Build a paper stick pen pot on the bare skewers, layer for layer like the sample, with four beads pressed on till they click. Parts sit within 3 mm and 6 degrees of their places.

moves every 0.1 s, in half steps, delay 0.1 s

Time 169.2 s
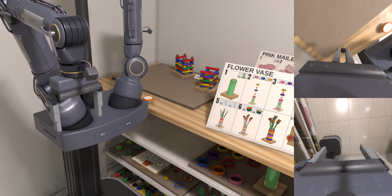C522 R457585413500600500429500430110e403515467 L484605652500600500499500400015e485509583

hold
hold
hold
L528486494
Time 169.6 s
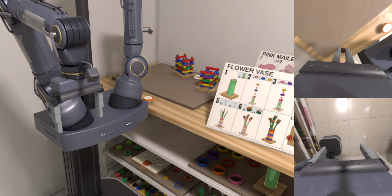C522 R458585412500600500429500430110e403515467 L484605652500600500499500400015e485509583

L561476487
L589476478
L602486474
L607494474
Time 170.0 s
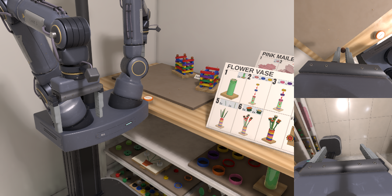C522 R458585412500600500429500430110e403515467 L498601648500600500499500400015e484509580

L610498474
L613500473
L610502474
L607502474
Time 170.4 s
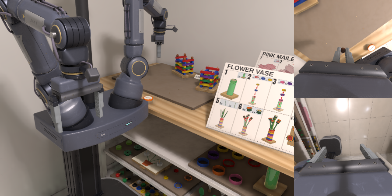C522 R458585412500600500429500430110e403515467 L521601643499600500499500400015e486509581

L609504472
L610506474
L610508474
L610510474
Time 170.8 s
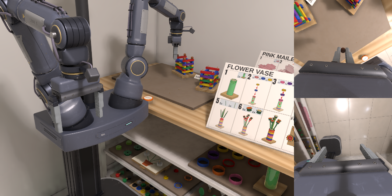C522 R458585412500600500429500430110e403515467 L544602637499600500499500400015e494510585

L606512475
L609516475
L606518475
L590524477
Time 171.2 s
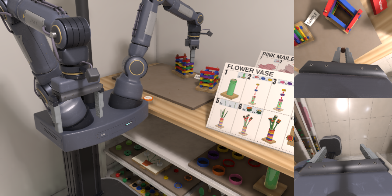C522 R458585412500600500429500430110e403515467 L570605631499600500499500400015e512515590

L571528482
L541520490
L513506498
hold
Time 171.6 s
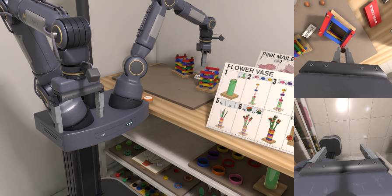C522 R458585412500600500429500430110e403515467 L580610628499600500499500400015e520518590

hold
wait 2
L496496501
L494496503
hold
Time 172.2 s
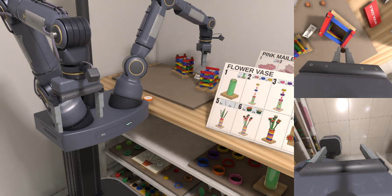C522 R458585412500600500429500430110e403515467 L580609628500600500499500400015e520518590

hold
hold
L497506500
L497516500
L497520500
